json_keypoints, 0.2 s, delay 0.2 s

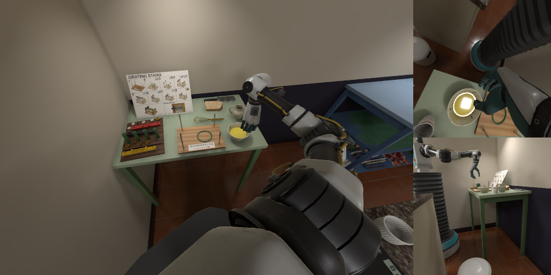R 353 -548 1043, 33 -25 -91, -68 61 -41, 34, tips 15 22 124, 22 72 126, 4 71 125, -13 72 121, -28 74 109. Base. Head -36 49. Camera 54 -53 1548, 53 -38 -75, -59 -81 0
{"arm": {"points": [312.8, -519.0, 1151.7, 371.3, -565.1, 1053.7, 334.5, -531.9, 1031.3], "thumb": [15.0, 22.2, 124.4], "index": [21.5, 71.7, 125.5], "middle": [4.1, 71.4, 125.2], "ring": [-12.8, 71.7, 121.5], "little": [-27.9, 73.7, 109.4]}, "base": [0.0, 0.0, 0.000], "head": [-0.626, 0.851]}

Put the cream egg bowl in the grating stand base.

{"arm": {"points": [314.0, -468.6, 1093.7, 381.2, -531.7, 1012.1, 347.4, -503.0, 980.3], "thumb": [14.6, 22.3, 124.6], "index": [21.6, 72.2, 125.3], "middle": [4.1, 70.8, 125.0], "ring": [-12.7, 71.7, 121.4], "little": [-27.9, 74.5, 108.7]}}
